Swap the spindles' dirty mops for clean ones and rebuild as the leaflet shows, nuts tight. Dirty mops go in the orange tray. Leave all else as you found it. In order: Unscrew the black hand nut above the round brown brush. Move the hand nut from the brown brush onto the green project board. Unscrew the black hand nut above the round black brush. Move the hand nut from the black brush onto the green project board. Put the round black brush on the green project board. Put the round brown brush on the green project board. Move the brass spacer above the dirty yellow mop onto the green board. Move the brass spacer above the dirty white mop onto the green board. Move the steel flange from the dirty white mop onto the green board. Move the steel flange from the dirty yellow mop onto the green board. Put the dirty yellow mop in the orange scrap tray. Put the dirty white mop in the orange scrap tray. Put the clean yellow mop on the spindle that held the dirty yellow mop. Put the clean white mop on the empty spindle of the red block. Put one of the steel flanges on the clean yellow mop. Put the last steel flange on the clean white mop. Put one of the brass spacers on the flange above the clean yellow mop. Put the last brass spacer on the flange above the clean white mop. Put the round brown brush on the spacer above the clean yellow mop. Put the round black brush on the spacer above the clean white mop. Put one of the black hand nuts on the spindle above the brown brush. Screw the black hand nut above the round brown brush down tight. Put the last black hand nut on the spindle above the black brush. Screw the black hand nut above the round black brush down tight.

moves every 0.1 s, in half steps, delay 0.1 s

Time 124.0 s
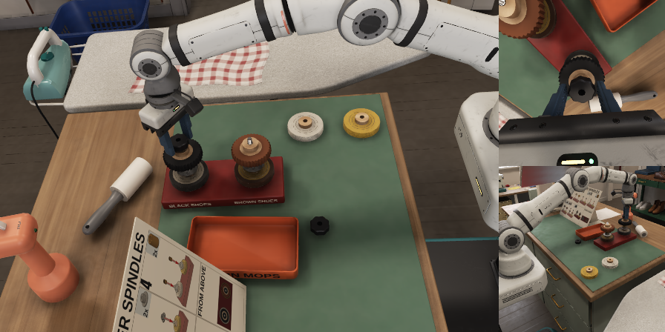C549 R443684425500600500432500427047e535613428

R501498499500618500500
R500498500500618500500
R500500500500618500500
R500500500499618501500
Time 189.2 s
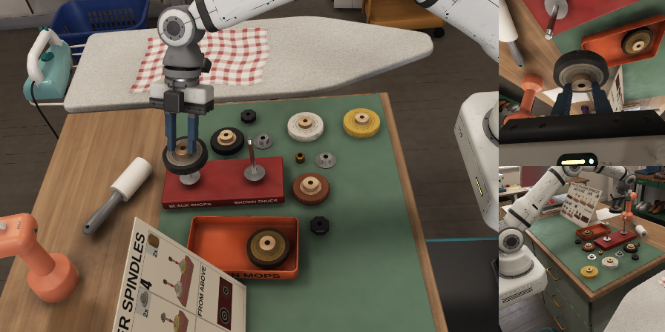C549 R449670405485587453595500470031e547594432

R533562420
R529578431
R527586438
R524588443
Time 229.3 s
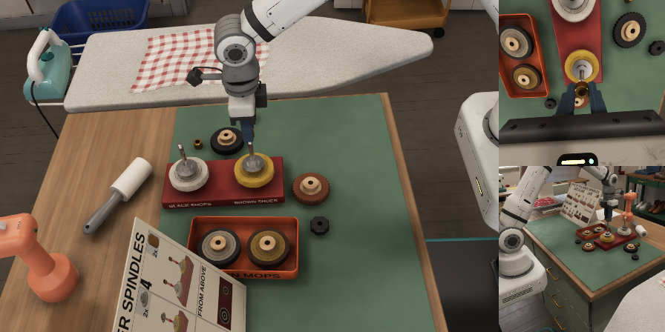C549 R481681424500600500505500600021e562579427

R500570500
R500566500
R501550501
R503534500
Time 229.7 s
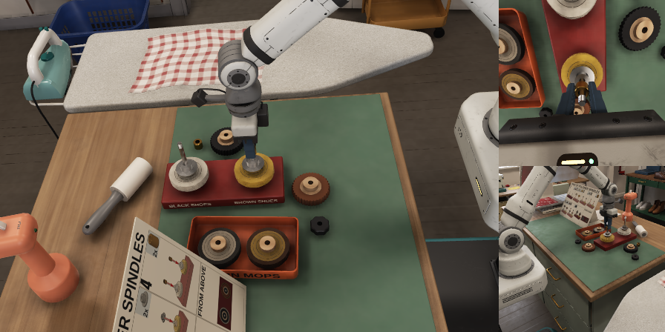C549 R480695424500600500505500600021e557583427

R500514500
R501504499
hold
hold
R500502500500498500521
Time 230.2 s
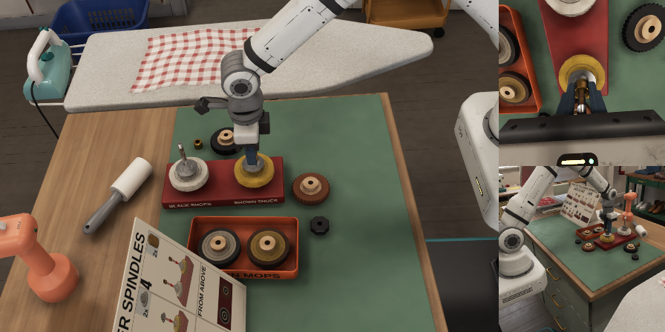C549 R481699424500600500505500600021e555585427

R500500500
hold
R500496500
R503476500
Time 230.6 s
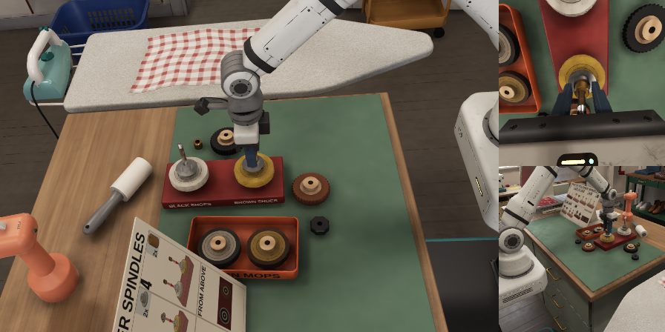C549 R481699424500600500504500600035e555585427

R510458499
R536458498
R558474499
R559490512
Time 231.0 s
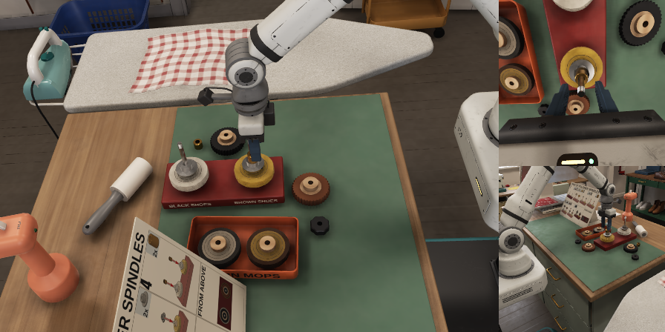C549 R485692424500600500504500600042e560581427

R540502529
R495512558
R458520578
R432524588
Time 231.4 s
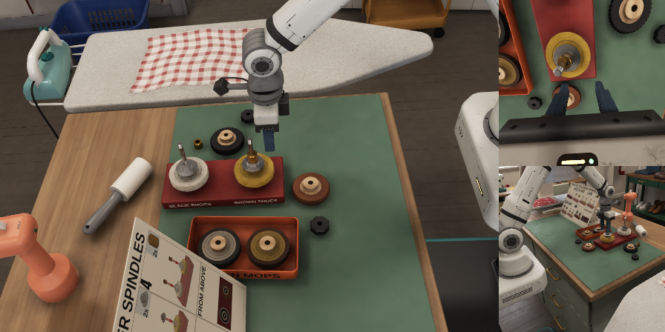C549 R490693432500600500504500600042e565577430

R420524585
R413524573
R405524561
R397524547
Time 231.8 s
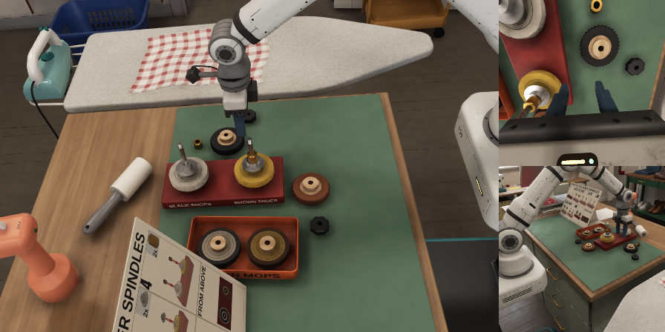C549 R473698449500600500504500600042e553588438

R393524537
R395526527
R405530523501502501500
R435536515
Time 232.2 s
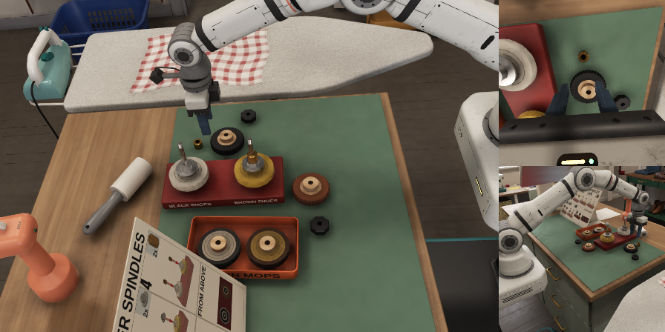C549 R451703457501600500504500600042e538609443

R468538507
R490524501
hold
hold
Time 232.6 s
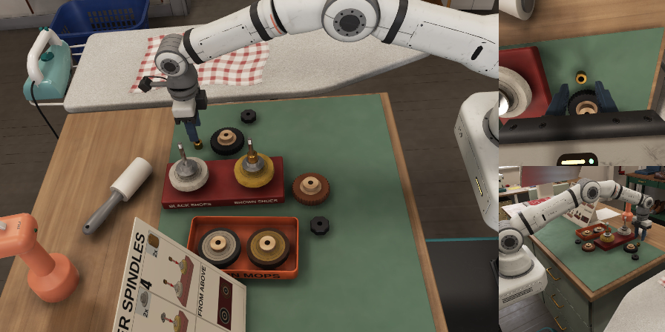C549 R445709458500600500505500600042e532623444

hold
R500524497
R500550497
R500558497
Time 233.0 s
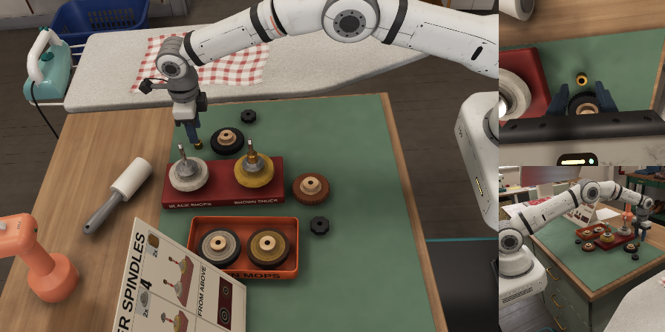C549 R445712458500600500505500600042e532624444

R500546500
R503524500
hold
R500498500
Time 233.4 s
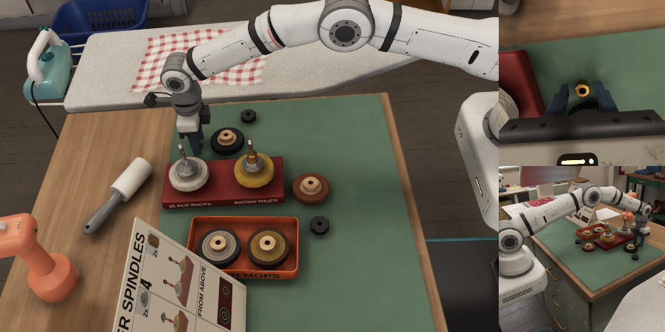C549 R445721458500600500505500600042e530628444

hold
R500500500500500500460
R500500500500500500460
R500500500500500500460
R500498500500500500465
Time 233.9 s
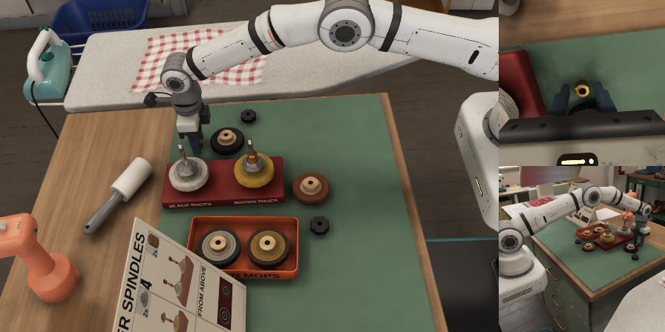C549 R444720458500600500505500600035e530628444

hold
hold
R500496500
R500476500
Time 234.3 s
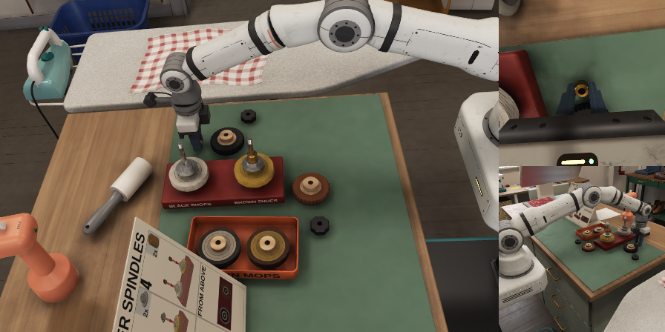C549 R444720458500600500505500600021e530629444

R501450499
R502420496
R502404487
R500398473
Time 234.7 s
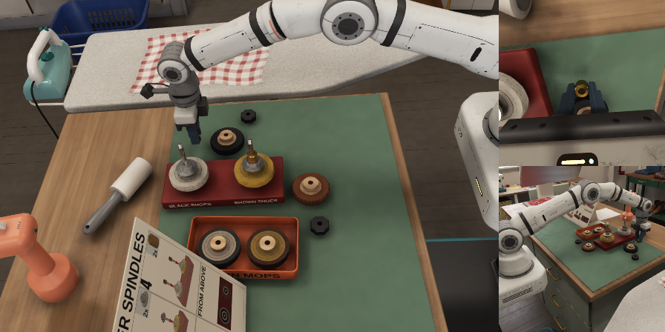C549 R444711457500600500505500600021e532623444

R498402459
R498404450
R499408448
R499420436
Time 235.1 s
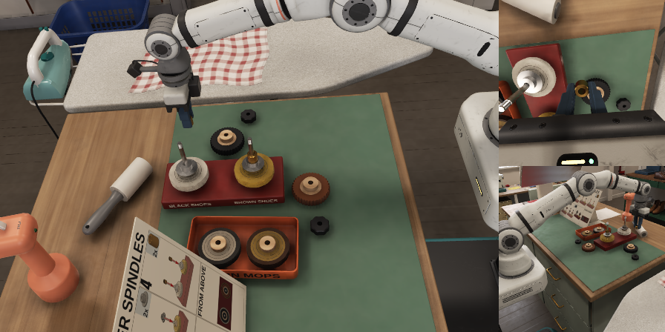C549 R444690450500600500505500600021e535614440

R497434422
R496462412
R496486412
R499506433
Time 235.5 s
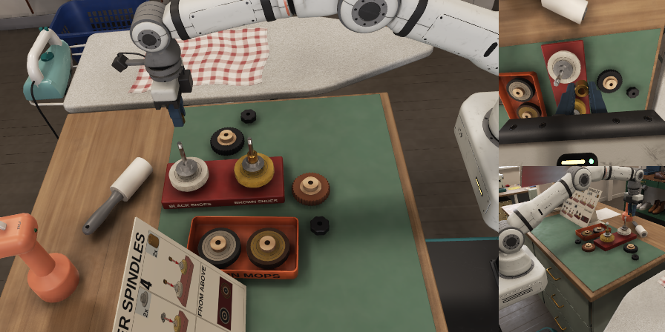C549 R443677435500600500505500600021e536611432

R499512460
R499508484
hold
hold
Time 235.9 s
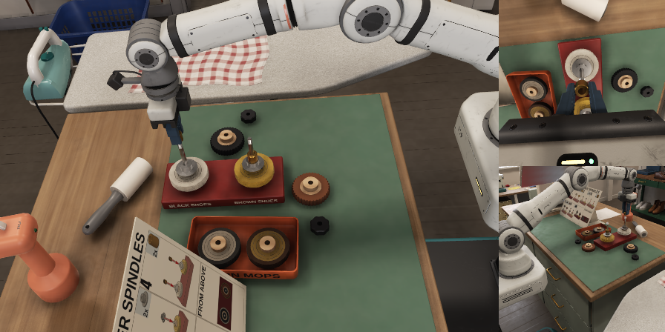C549 R443679425500600500505500600021e536612427

hold
R501510504
R501522504
R503544503
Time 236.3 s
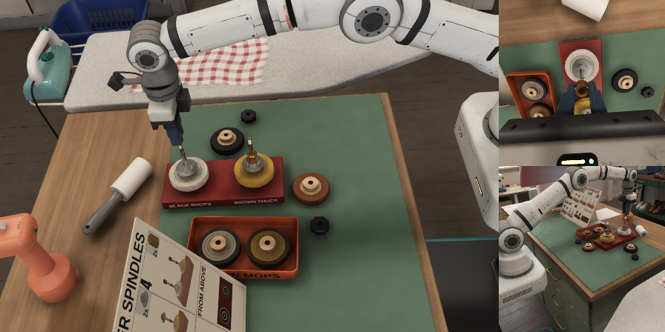C549 R443680425500600500505500600021e536612427

R500562500
R500572500
R500568500
R500550500
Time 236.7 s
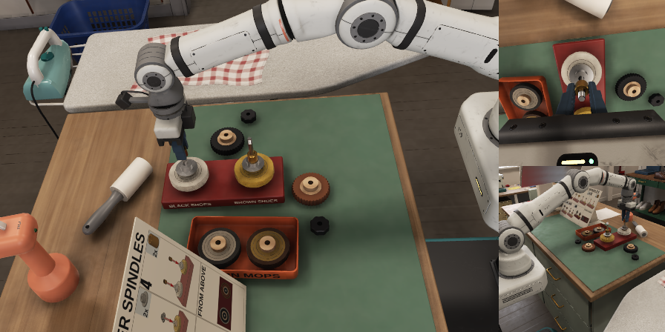C549 R443693425500600500505500600021e534615427

R503532500
R500516500
hold
hold
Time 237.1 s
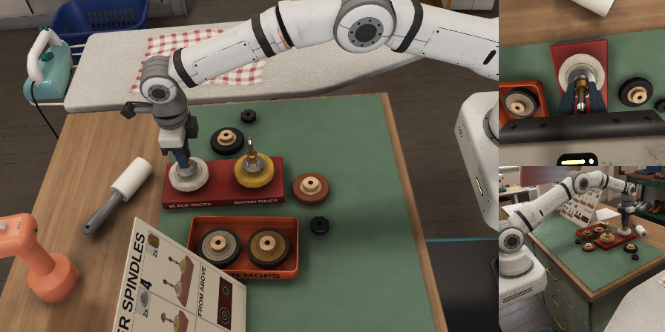C549 R443698425500600500505500600021e533617427

R500504500500498500531
R500500500
hold
R500496500
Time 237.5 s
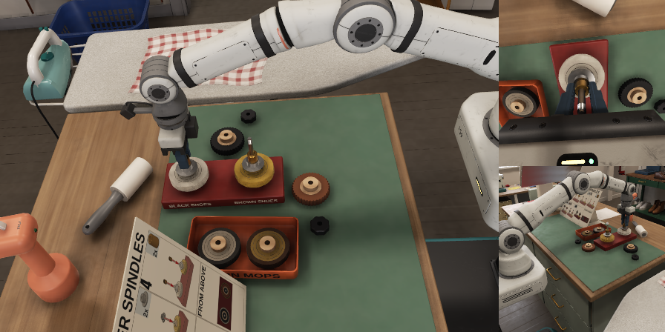C549 R443698425500600500504500600027e533617427

R503476500
R508458500
R531460499
R560474498
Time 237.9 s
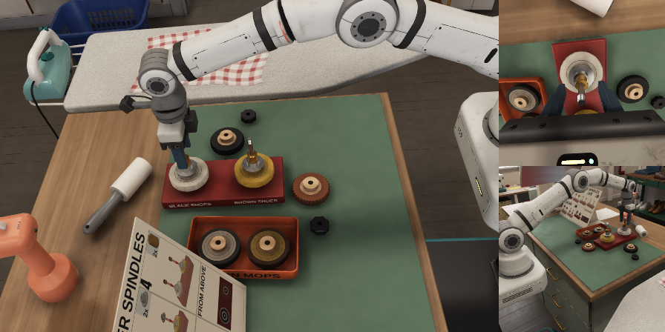C549 R444693425500600500504500600052e535614427

R588486496
R606492496
R612498496
R612502493500500497500
